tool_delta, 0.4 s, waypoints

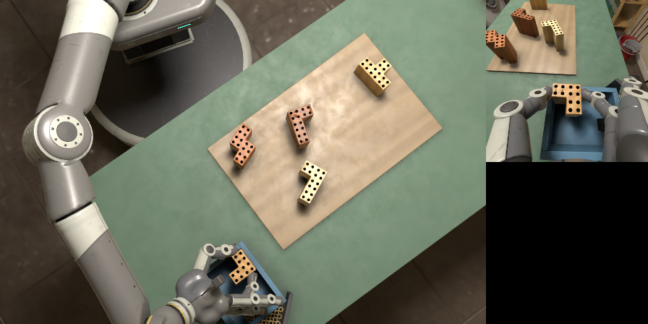R -20 1255 -46, 60 66 45, 60 0 -80, 48, tips 0 -38 176, 30 106 172, 0 34 178, -30 106 172. Base. Camera 1355, -1 99 14, 100 1 0

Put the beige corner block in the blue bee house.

R496500504500500500487t500501499i500501500m500497500r500501500 B500500500
